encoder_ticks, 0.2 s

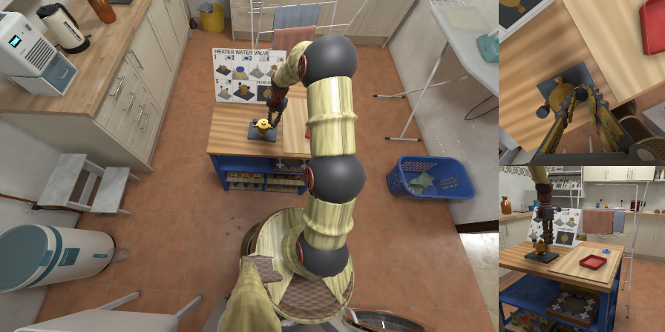R joints -5 39 14 87 1 39 -143, 677 61 120, 0 0 -100, -53 -85 0, 25. Torso joints 308. Camera 41 194 956, 41 0 -91, 0 -100 0
1990,2494,2207,3039,2054,2495,418,25,308

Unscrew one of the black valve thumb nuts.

1989,2488,2212,3042,2046,2488,197,40,308
